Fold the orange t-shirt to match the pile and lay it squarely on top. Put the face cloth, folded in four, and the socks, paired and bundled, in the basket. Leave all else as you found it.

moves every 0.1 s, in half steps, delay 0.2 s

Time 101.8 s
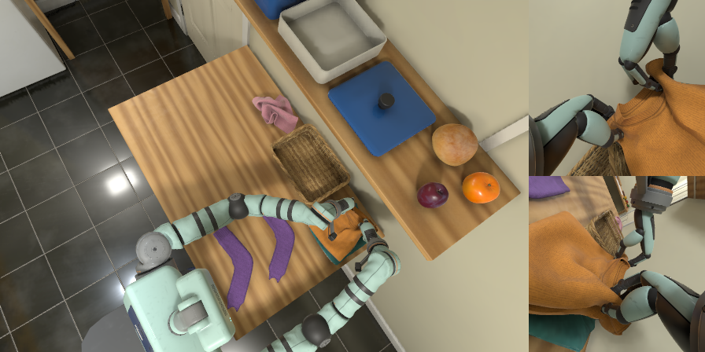C571 R611776293532592520471489595004t520531604i525548605m504547605e558761213 L594776313524596515417528452000t508462602i519455604m503449606e496769310

R500514503 L503514503
hold
hold
hold
hold
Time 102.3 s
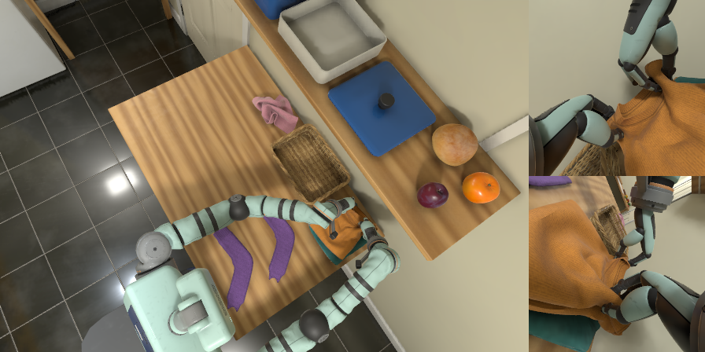C571 R613781295531593520471490595004t520531604i525548605m504547605e556758217 L595781315524596514417528452000t508462602i519455604m503449606e496771309

hold
R493498495 L497500500
R495502494 L499504498500500503500
R497506493 L500506497498500504500
R497508493 L500506497
R497508493 L502506499498498501500
R498508494 L502506499498500504500
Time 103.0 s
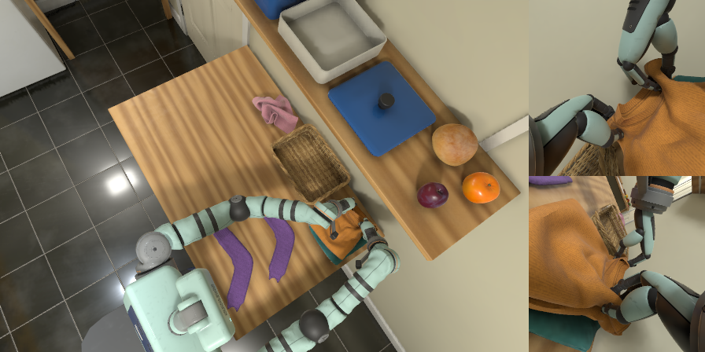C571 R613782295531593520471490595004t520531604i525548605m504547605e556759216 L596782315522597514416526452000t508462602i519455604m503449606e496770308

R497508493 L500506497498500504500
R495508494 L499508496
R495508494 L499508498498500501500
R495508494 L499508498498500504500
R495508494 L499508498498500504500
